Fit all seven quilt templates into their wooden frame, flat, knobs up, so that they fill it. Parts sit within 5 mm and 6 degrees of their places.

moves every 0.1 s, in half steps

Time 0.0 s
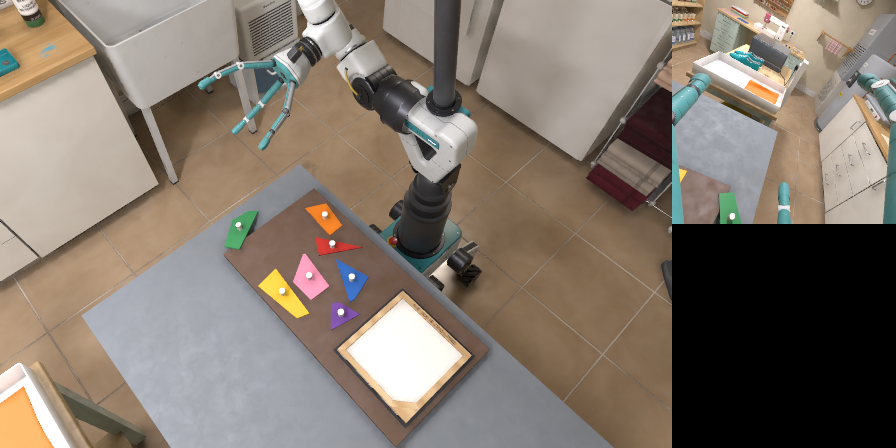C559 R444697434430526433431503573175t500404700i583548700m417548700e472688567

R504498499
Rt500506500i495497500m505497500
R506502498t500512500i490494500m510494500
Rt500512500i490494500m510494500
Rt500511500i491495500m509495500
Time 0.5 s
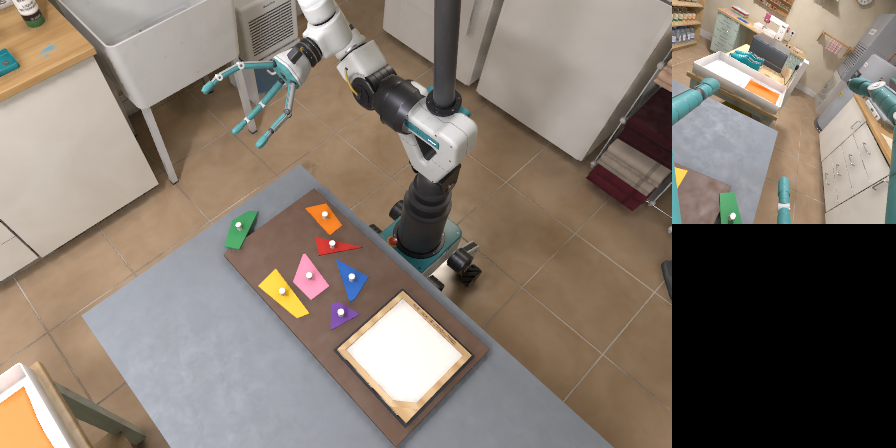C559 R445697434430526433431503573156t500416700i573542700m427542700e472687567

Rt500511500i490495500m510495500
Rt500511500i491495500m509495500
Rt500511500i491495500m509495500
Rt500511500i491494500m509494500
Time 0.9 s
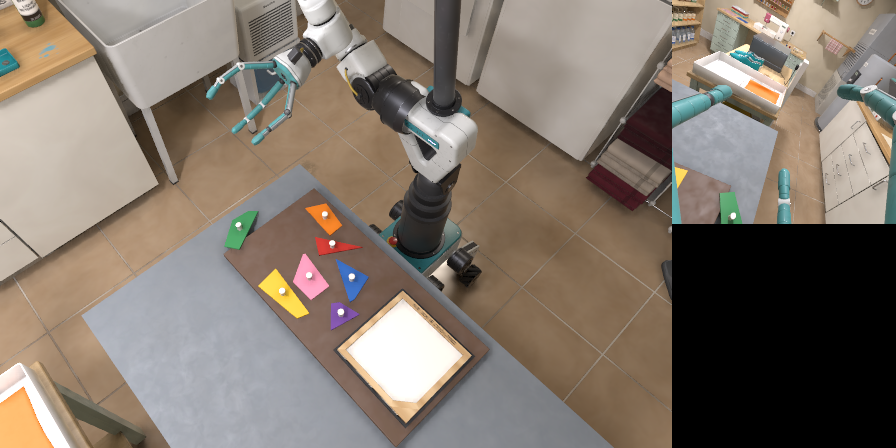C559 R445697434430526433431503573129t500430700i562536700m438536700e472687567

Rt500511500i491494500m509494500
Rt500511500i490494500m510494500
R508496498t500511500i490495500m510495500
Rt500511500i490495500m510495500
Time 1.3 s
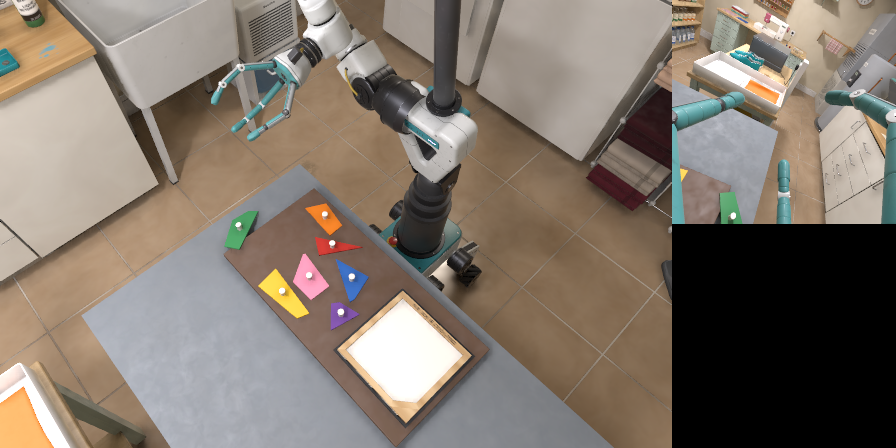C559 R445697434430526433431503573099t500445700i549528700m451528700e472687567

Rt500512500i490494500m510494500
R504496501t500512500i490494500m510494500
Rt500512500i490494500m510494500
Rt500512500i489494500m511494500
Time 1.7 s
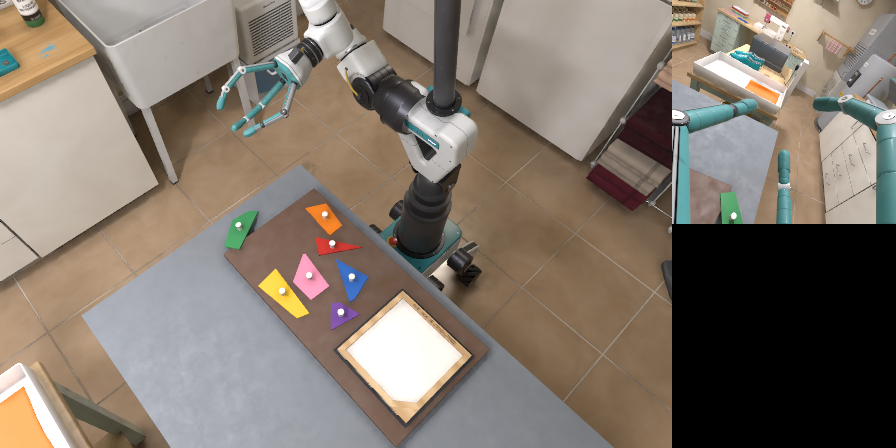C559 R445697434430526433431503573069t500461700i536521700m464521700e472687567

Rt500513500i489494500m511494500
R504494501t500513500i489494500m511494500
R506486500t500506500i489494500m511494500e509492510
R507474502t500505500i495497500m505497500e519474515
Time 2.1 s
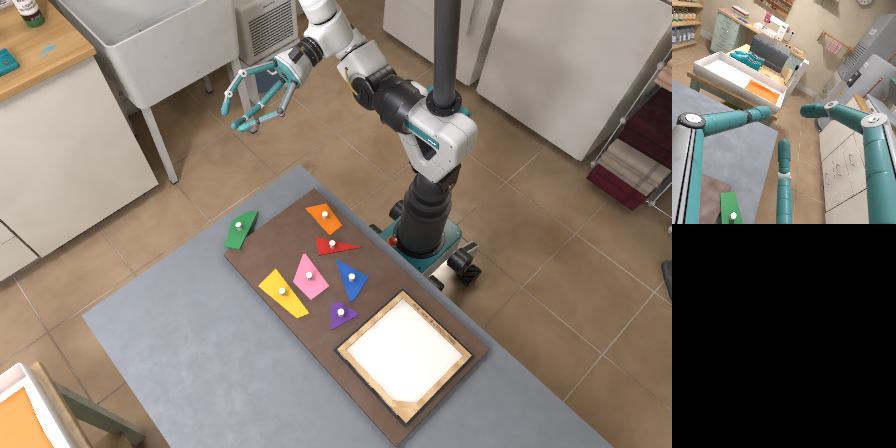C559 R445696434430526433431503573037t500477700i522513700m478513700e473686567

R509460504499500502500t500502500e526458517
R509450504t500507498i495497498m505497498e528446519
R507442502t500501500i498498500m502498500e530440516
R504434501i499499500m501499500e529436514
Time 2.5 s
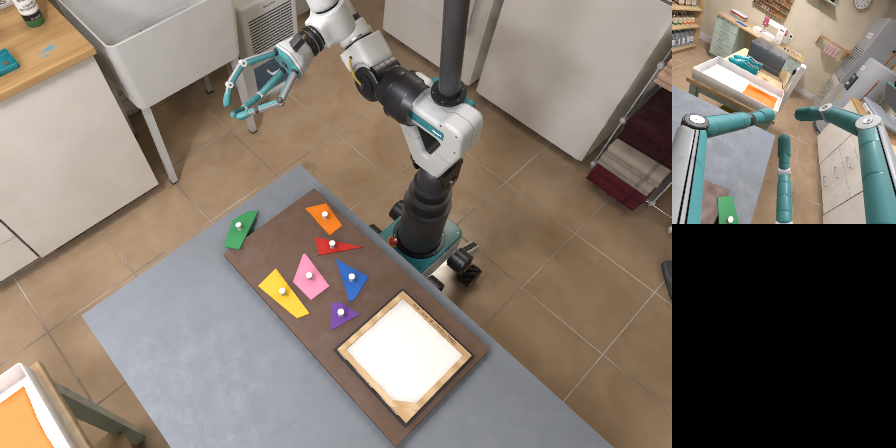C559 R446688435430525433431503573026t500482699i517510699m483510699e479676570

R504436501e525438514
R504438499t500499500e522438512
R504444499e517442509
R504450499e515444510
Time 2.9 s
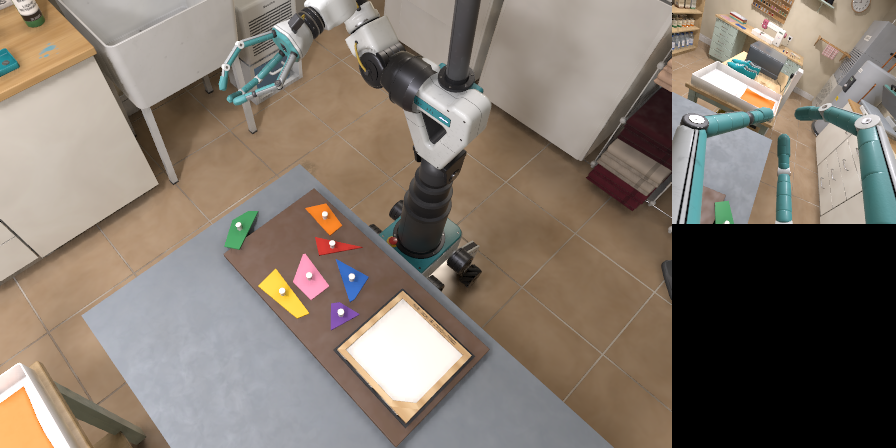C559 R446677435430525433431503573029t500479700i518510699m482510699e484664571

R502450499e513446509
R502450499e513446509
R502448499e512446507
R504448499e510446507
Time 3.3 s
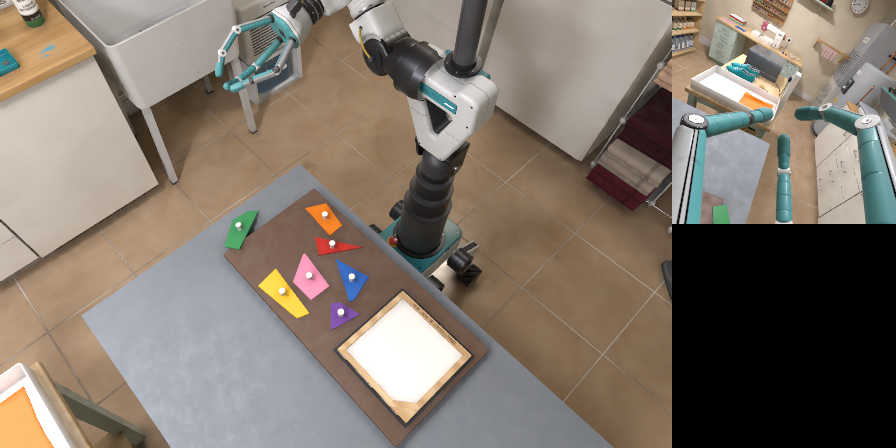C559 R446669435430525433431503573029t500479700i518510699m482510699e487652571

R504448499e510446507
R503450497e508446506
R501448498e508446506
R501448498e508446506
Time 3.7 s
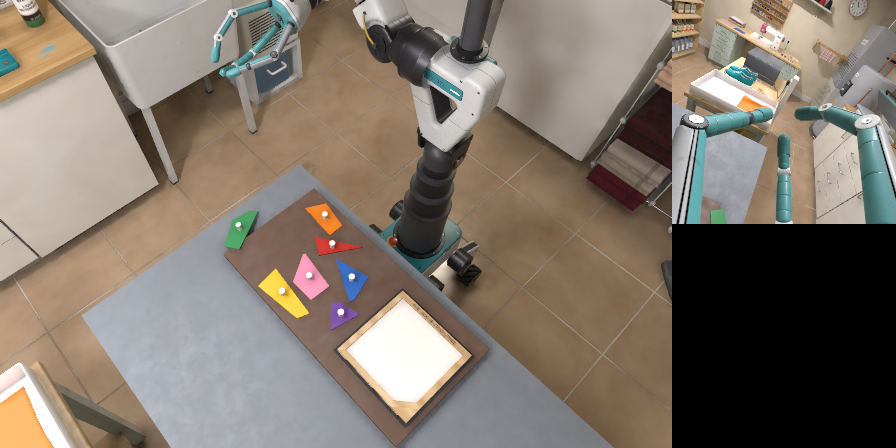C559 R446660435430525433431503573029t500479700i518510699m482510699e490641571

R502446499e508448506
R504450499e506450507
R504450499e504450507
R501450498e504448505
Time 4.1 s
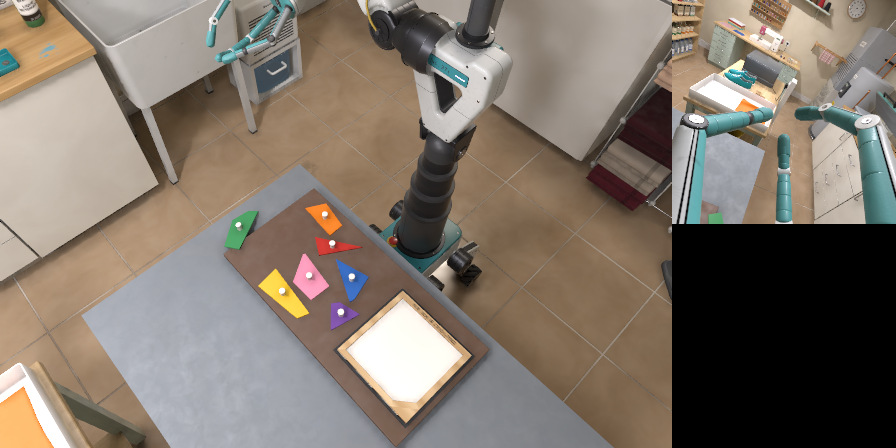C559 R446651434430525433431503573029t500479700i518510699m482510699e492631571

R501446498e506448505
R501446498e506450507
R504450499e504452507
R504452499502500499500e502452506
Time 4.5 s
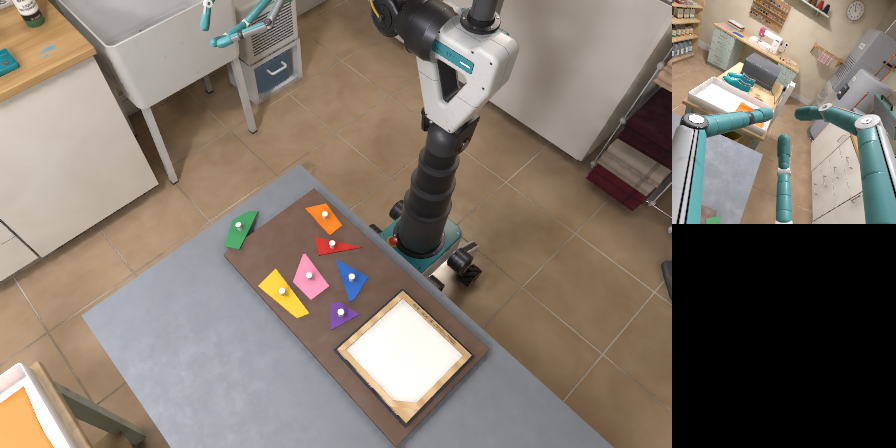C559 R445643434430525433431503573029t500479700i518510699m482510699e494621571

R504454499e502452506
R504458499e502452506
R504468499e502462506
Re500478506
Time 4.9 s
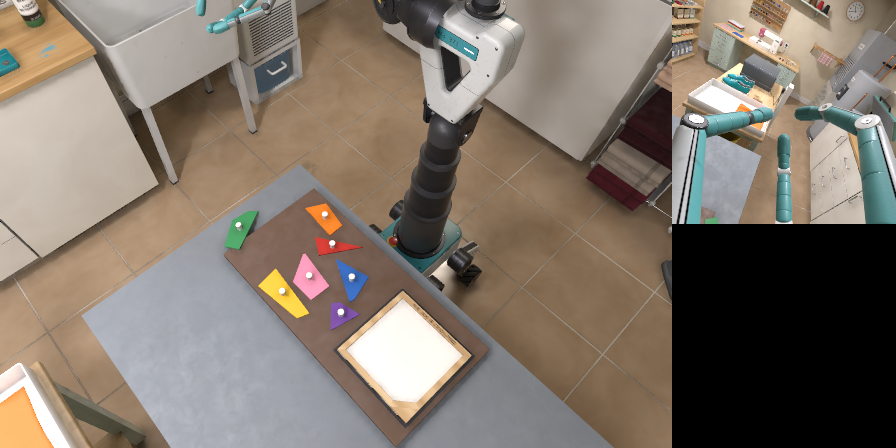C559 R445636434430526433431503573029t500479700i518510699m482510699e495611571

hold
hold
hold
hold
hold
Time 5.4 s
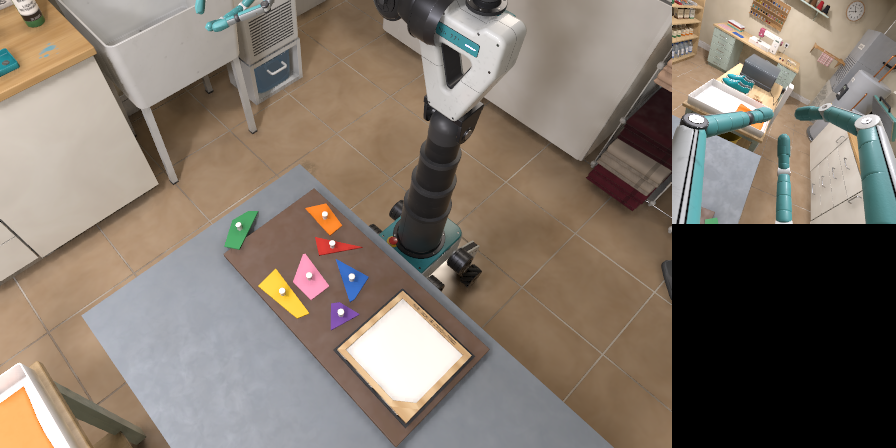C559 R445635434430526433431503573029t500479700i518510699m482510699e495609571

B500505500
R504496499 B500514500
R509496495500500500500 B500524500
R515494487 B501534500
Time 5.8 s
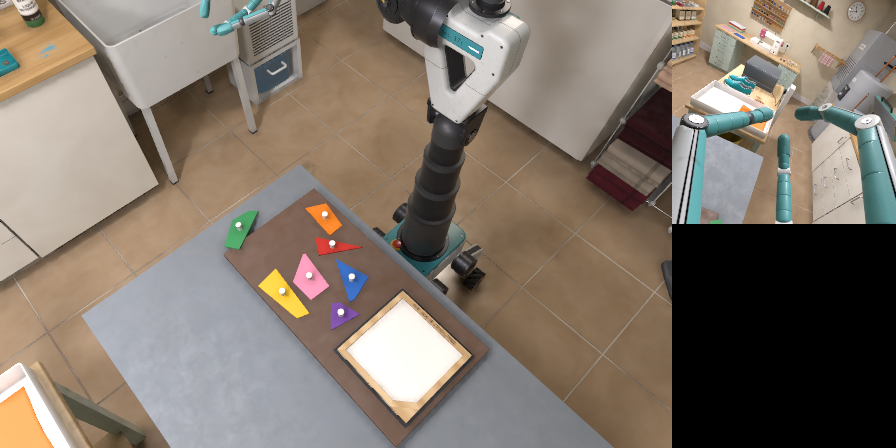C559 R449635430431526433431503572029t500479700i518510699m482510699e500609566

B501543500
B501550500
B501556501
B501560501
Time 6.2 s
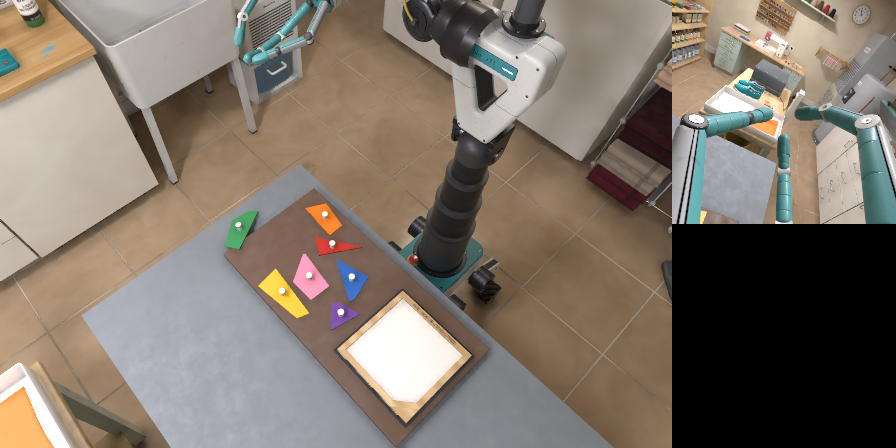C559 R466635411431526433431503572029t500479700i518510699m482510699e515607548

B501564500
B501566500
B501567500
B501566500
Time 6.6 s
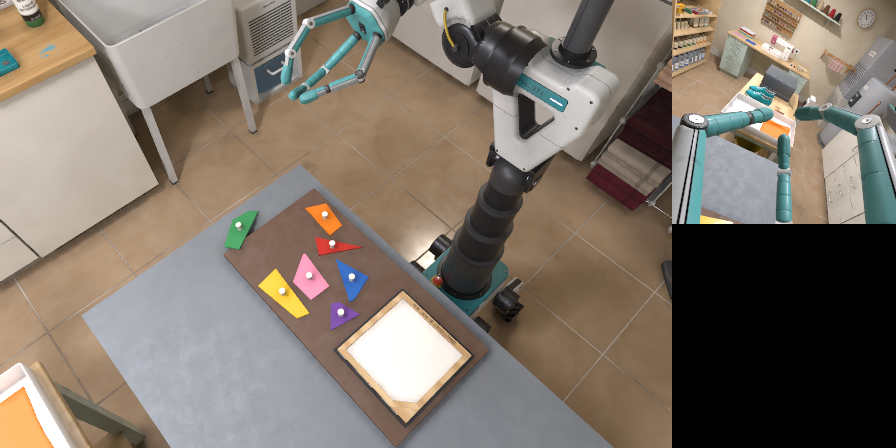C559 R486635389431526433431503572029t500479700i518510699m482510699e534608528

B501565500
B501561501
B501556501
B501550500
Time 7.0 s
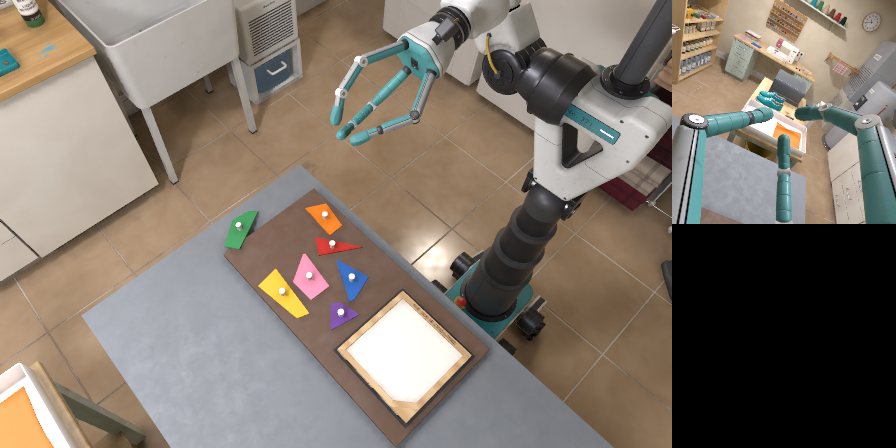C559 R504635370431526433431503572029t500479700i518510699m482510699e551610509

B501542500
B501533500
B501524500
B500515500
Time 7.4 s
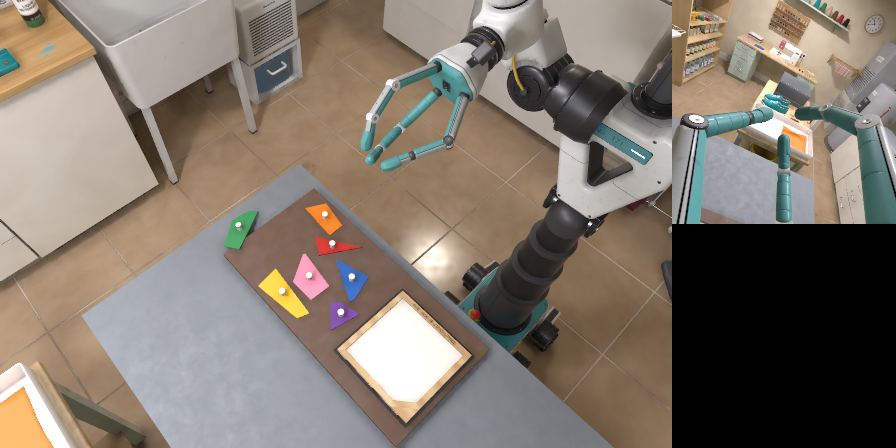C559 R513635359430526433431502572029t500479700i518510699m482510699e561610499

hold
hold
hold
hold
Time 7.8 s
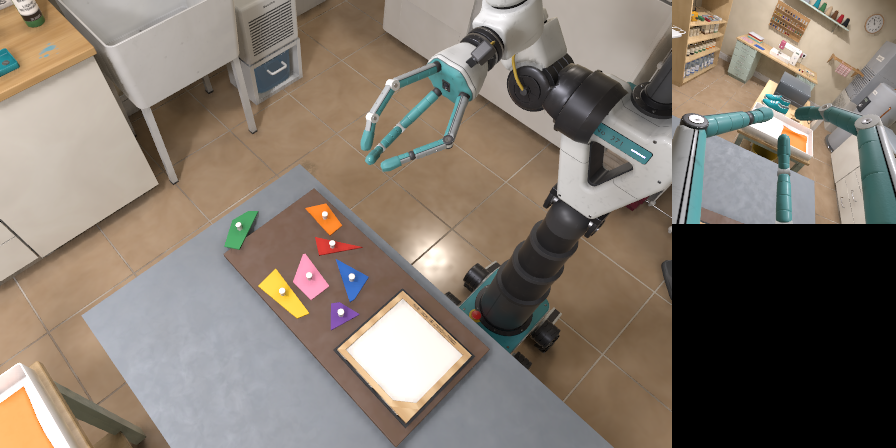C559 R512635361431526433431503572029t500479700i518510699m482510699e562610498

hold
hold
hold
hold
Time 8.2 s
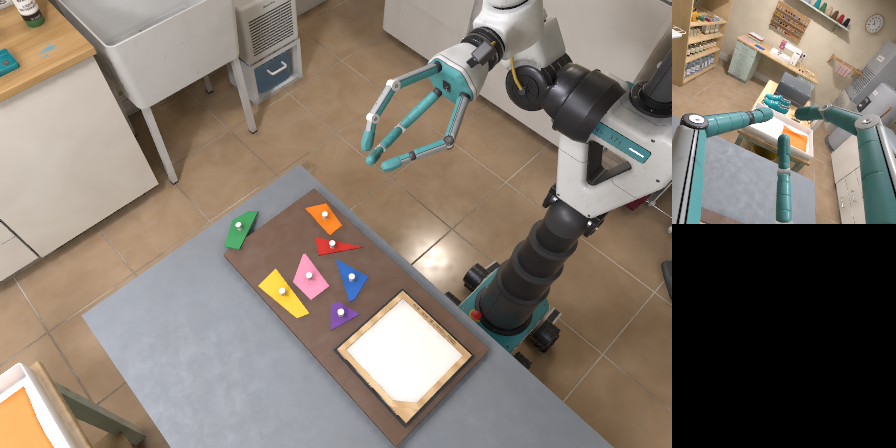C559 R513635360431526433431503572029t500479700i518510699m482510699e563610497

hold
hold
hold
R502498501
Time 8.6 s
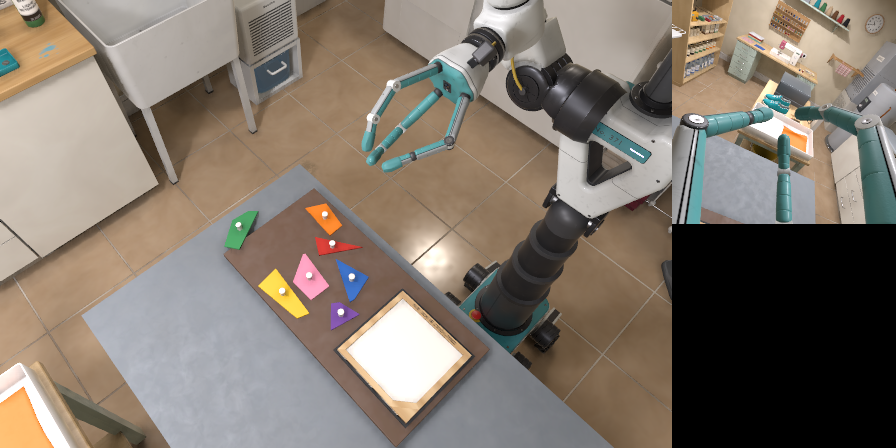C559 R513635360431526433431503572029t500479700i518510699m482510699e563609497

R497498505499502498500
R486500515499504496500
R471504527498508494500e495518524
R456508540500512492500e496524530
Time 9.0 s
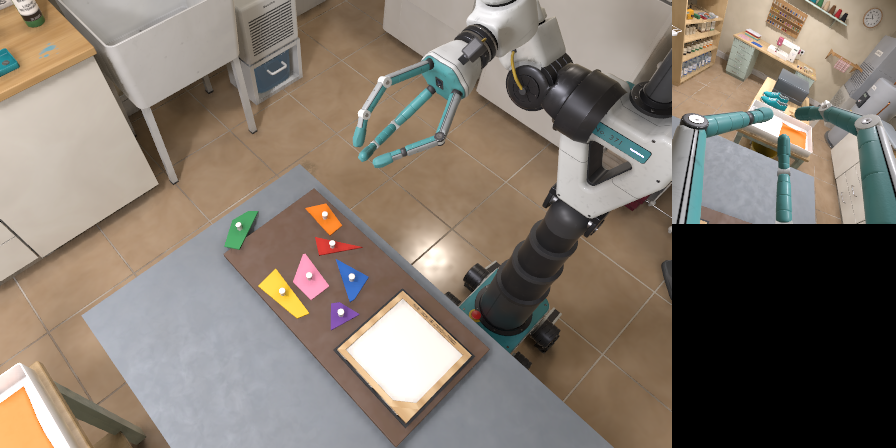C559 R509636363429527435433505574029t500479700i518510699m482510699e562611498

R443512554499514488500e496530537
R432518566497518484500e494538543
R421526578496520480500e491544548
R413538586497520476500e490550551
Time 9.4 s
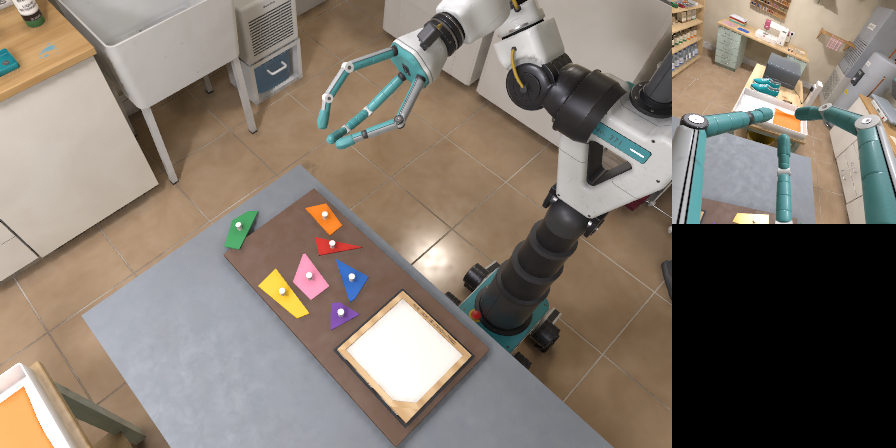C559 R496640376426533442442513581029t500479700i518510699m482510699e562616505

R411550593498520473500e489558553
R410562599497520470500e487564554
R413578603496520466500e485572555
R417592601496520464500e482576551
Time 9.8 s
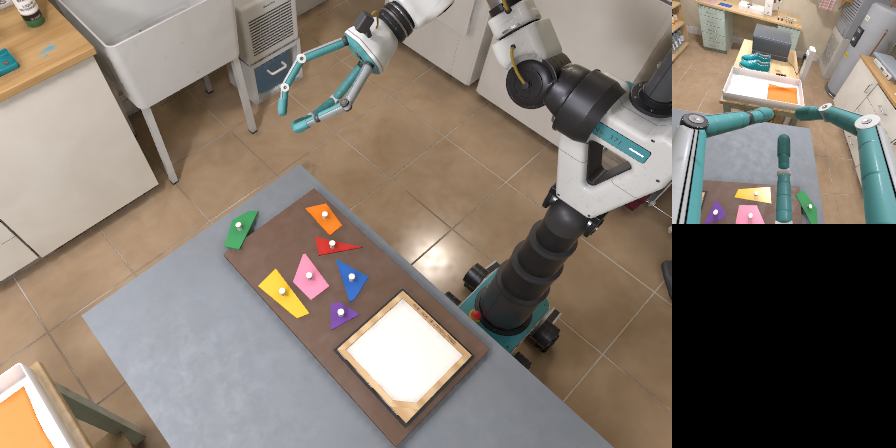C559 R480653394427546449455525586029t500479700i518510699m482510699e560626514

R424608595494516460500e479582548
R434622588494514458500e478586544
R446634578493510456500e476590538
R457644565495506456500e472592531
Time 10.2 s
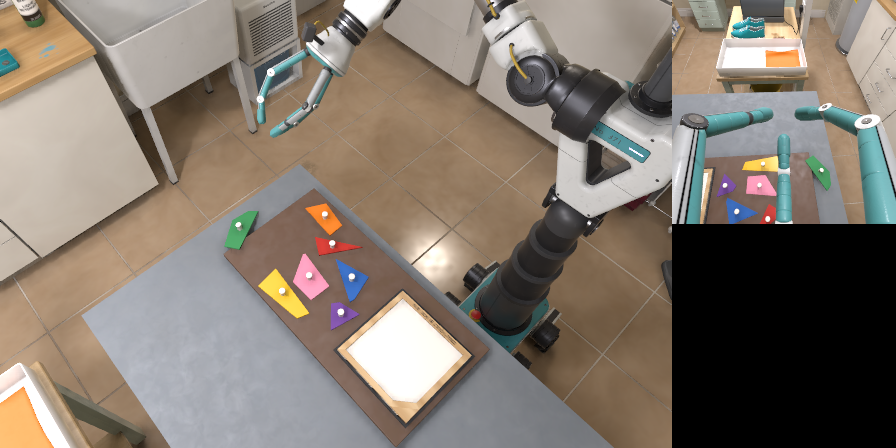C559 R468676410438562452470538587029t500479700i518510699m482510699e556640521

R469652551495502456500e467594522
R481658535495500456500e465594516
R494658521496496457500e465590508
R506656507496494457500e463588501
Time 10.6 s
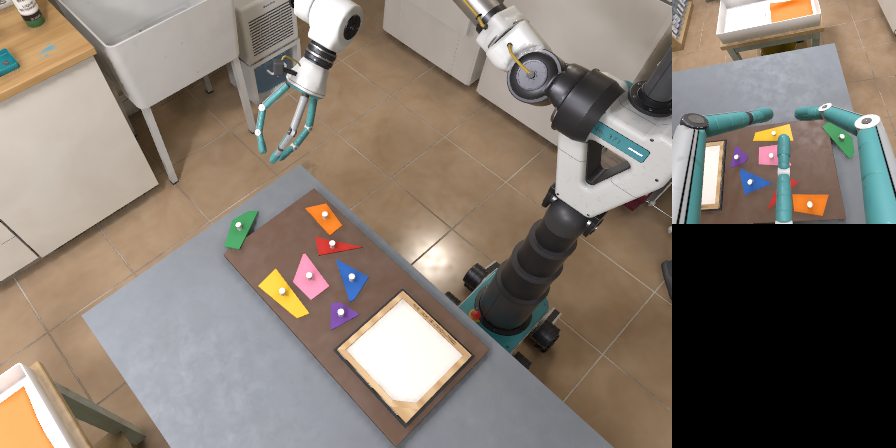C559 R466705416457574449481548586029t500479700i518510699m482510699e550656525

R515652495496492459500e463580494
R525646486497490461500e463574488
R530636481496488466500e466566485
R534624475497486468500e465560479
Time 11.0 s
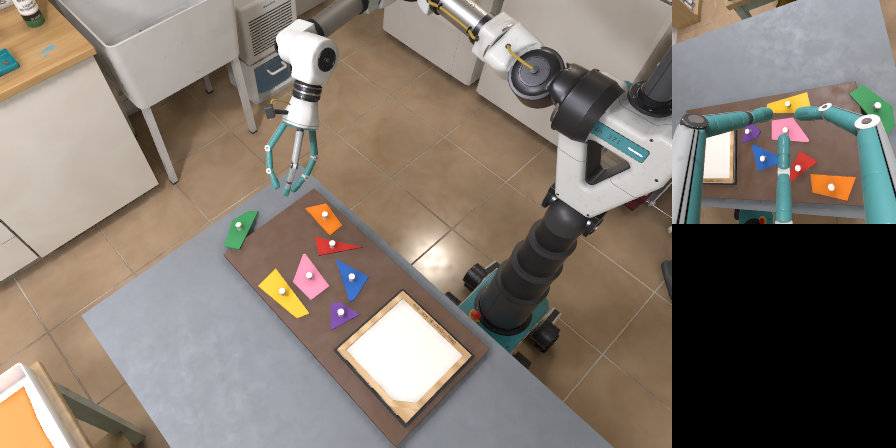C559 R471732414479581445487554583029t500479700i518510699m482510699e544670523

R538612472498486471500e467556479
R540602472499486475500e468550476
R540590472500486477500
R538578474501486481500
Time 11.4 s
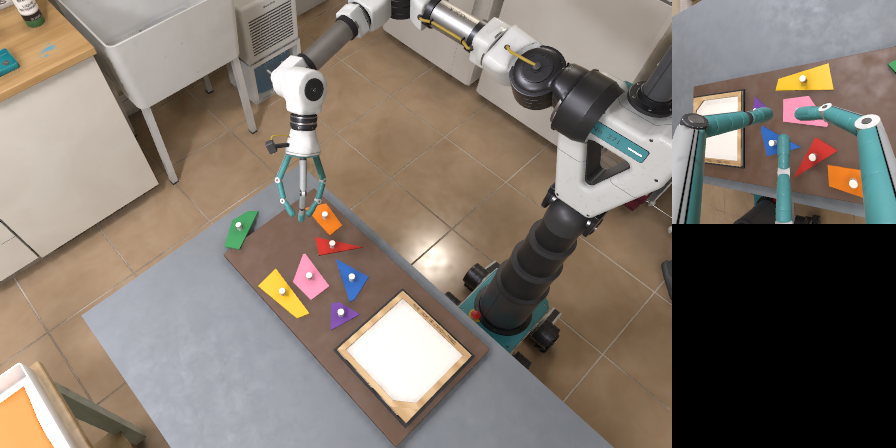C559 R478750409496582443488557582029t500479700i518510699m482510699e538679519

R535566477501488483500
R530554481500490487500
R527542484501492489500
R520528490500494494500
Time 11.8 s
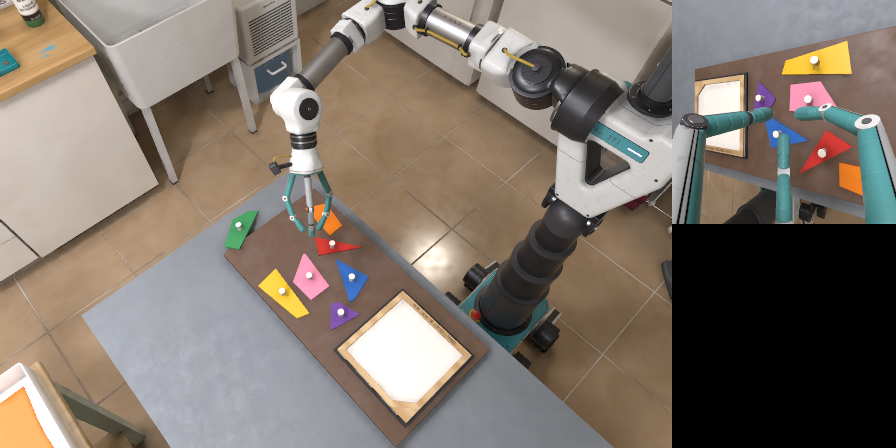C559 R483760405507582443488557581029t500479700i518510699m482510699e534683515

R514516492
R510508497499498498500
hold
hold
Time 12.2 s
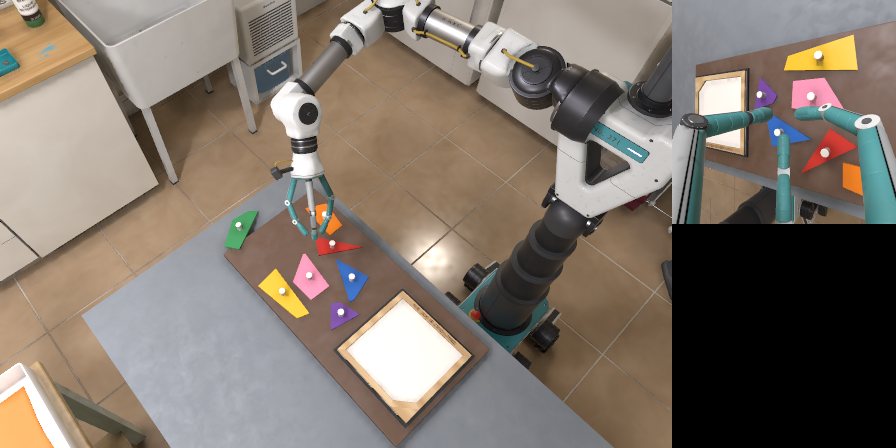C559 R485762405508582443488558581029t500479700i518510699m482510699e534684515

hold
R508508506502496499500
R515522514502492501500
R524548526504484501500
R531568535507476502500
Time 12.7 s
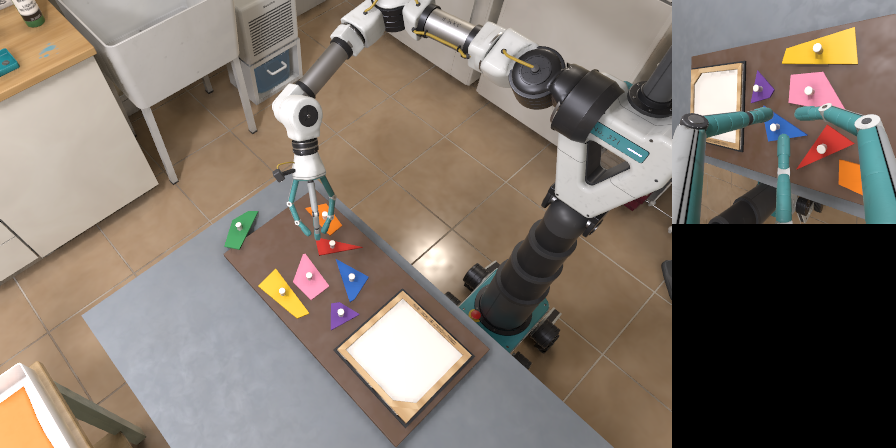C559 R487766407511583445484556581029t500479700i518510699m482510699e534684515

R536582537507474502500
R536590537507474502500
R534588536505476503500
R528580531504480501500
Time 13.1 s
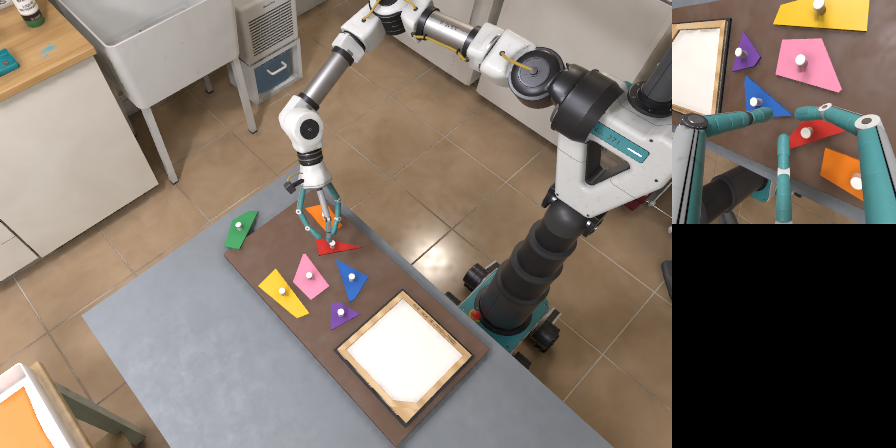C559 R493781414518585450471553580029t500479700i518510699m482510699e533686514

R521560521504486501500
R514538513502490501500
R508516506
R507504502
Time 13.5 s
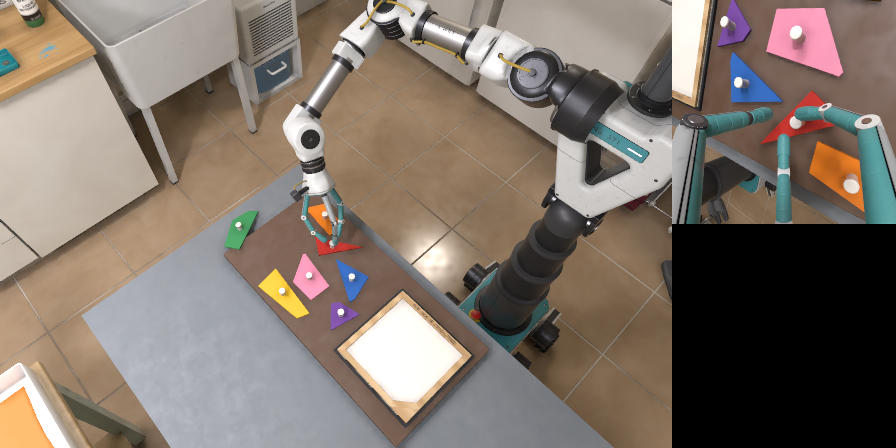C559 R495790417521586453465552578029t500479700i518510699m482510699e532688513

R504500501
hold
hold
R502510499
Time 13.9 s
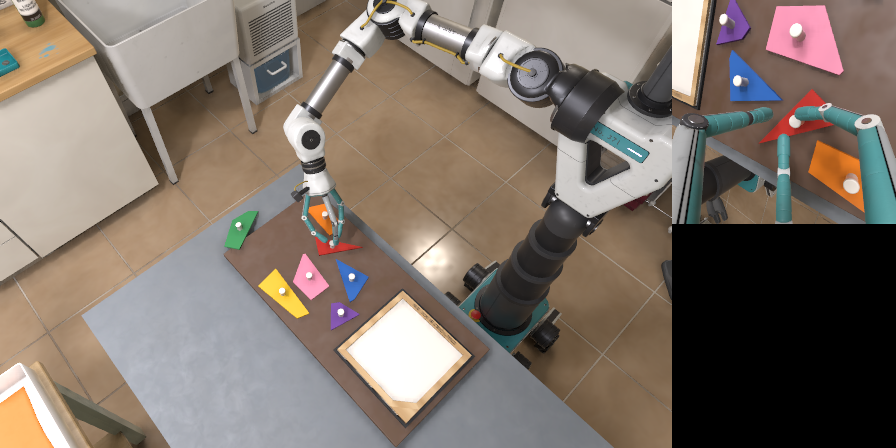C559 R496790417521586453465552578029t500479700i518510699m482510699e532688513

R502522499
R502532499
R502532499
R502524501
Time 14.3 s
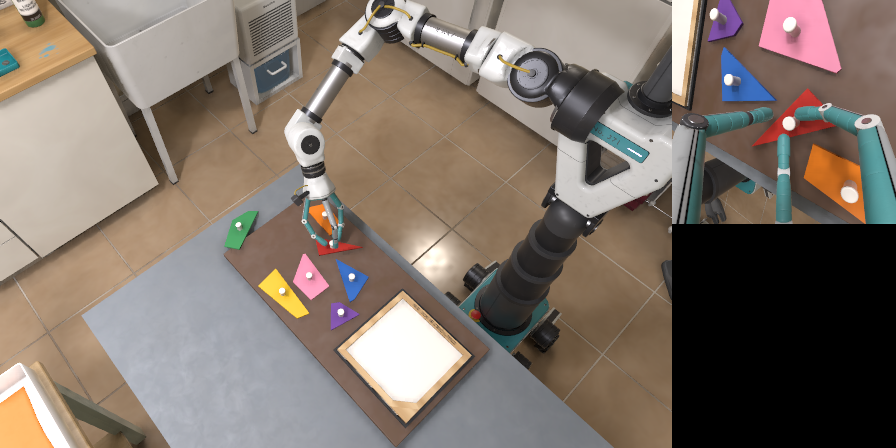C559 R495795417522586453465552578029t500479700i518510699m482510699e532691512

R504514501
hold
R504502499
hold
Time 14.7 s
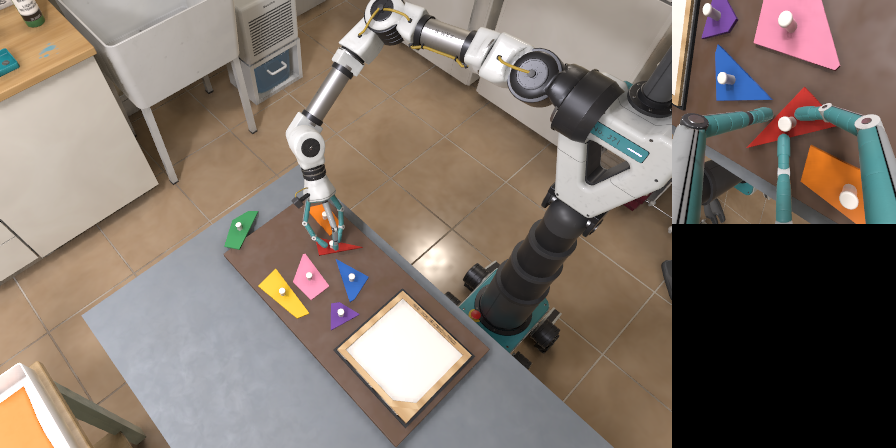C559 R496798418521586453465552578029t500479700i518510699m482510699e531691511

R502498499t500505500i496498500m504498500
hold
Rt500505500i496498500m504498500
Rt500505500i496498500m504498500
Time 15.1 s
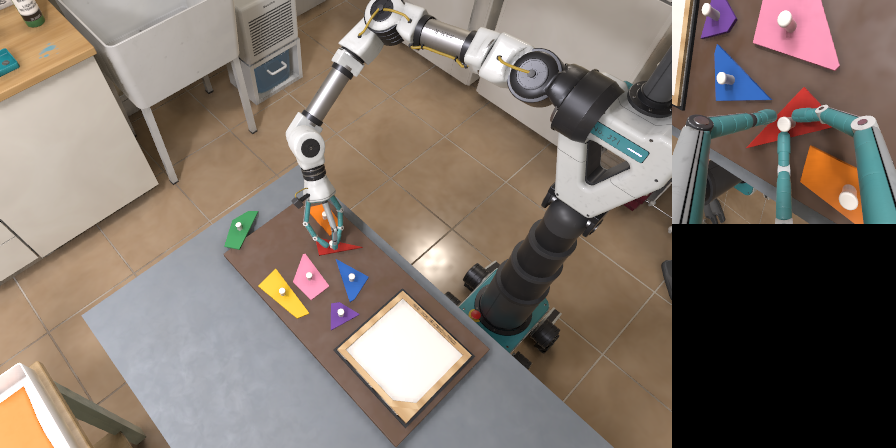C559 R495798418521586453465552578020t500484700i514508699m486508699e531691511

Rt500505500i496498500m504498500
Rt500505500i496498500m504498500
Rt500501500i499500500m501500500
Rt500504498i495497498m505497498
Rt500508497i490494496m511494496
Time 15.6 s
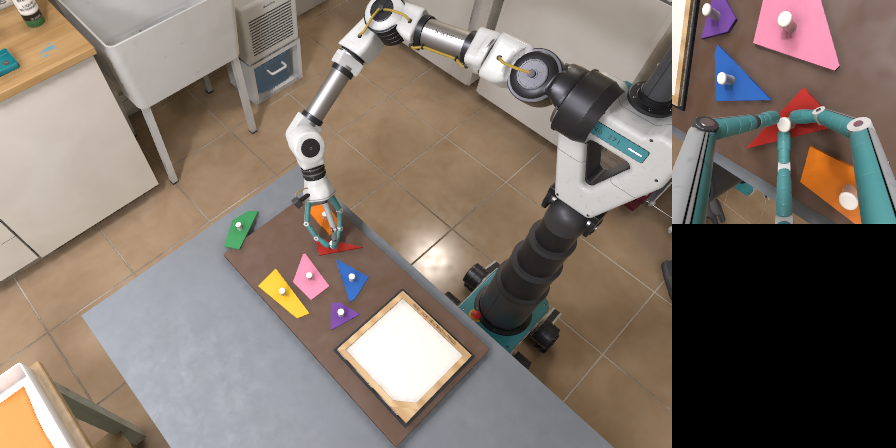C559 R495798417521586453465552578013t500488700i512507700m488507700e531691511

Rt500511496i486491494m514491494
R504494499m514492494
R504486499i486493494
R504474499
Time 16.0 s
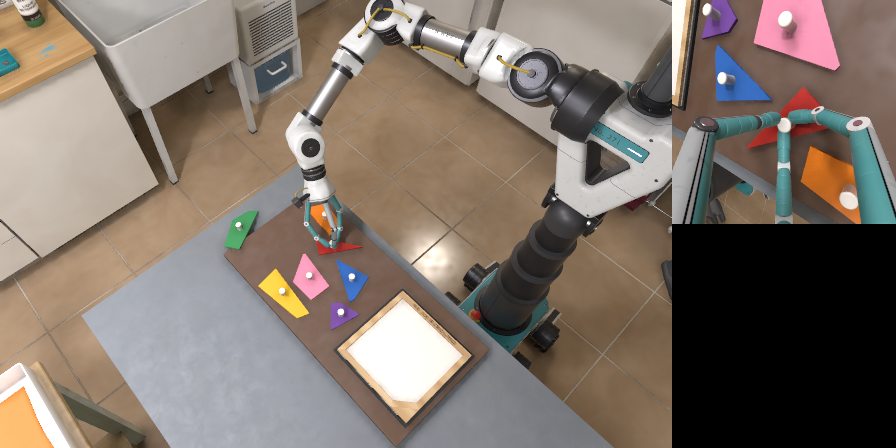C559 R496797417521586453465552578010t500490699i511506699m489506699e531691511

R502462499
R502460501
R502464501
R504474499
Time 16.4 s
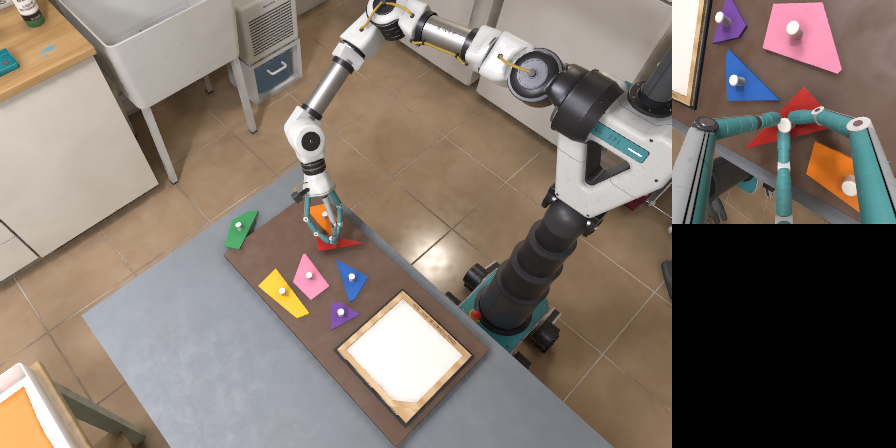C559 R495791418521586453465552578010t500490699i511506699m489506699e532689513

hold
R504492499
hold
hold
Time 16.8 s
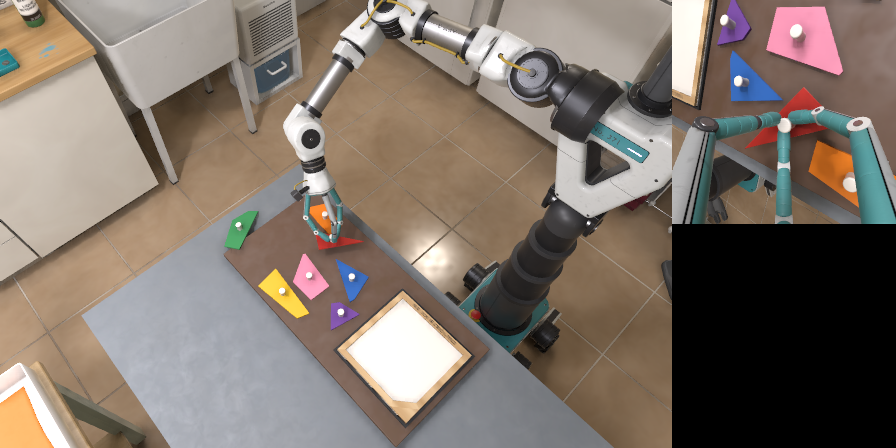C559 R496790417521586453465552578010t500490699i511506699m489506699e533688513

R505484496500504500500
R510470493500512500500
R518462484502524499500
R529464477502536499500
